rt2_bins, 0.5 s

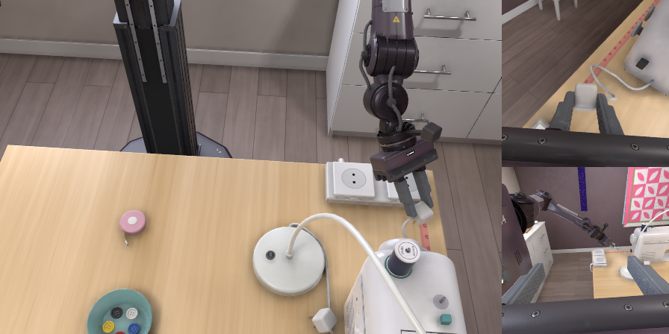R 311 -84 426, -3 99 -15, 100 3 2, 110. L 470 624 91, 61 40 -68, 55 -83 0, 29. Camera 970 333 895, -57 -3 -82, -6 100 1

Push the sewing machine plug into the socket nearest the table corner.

0 128 128 128 128 128 128 0 103 132 133 127 129 200 255
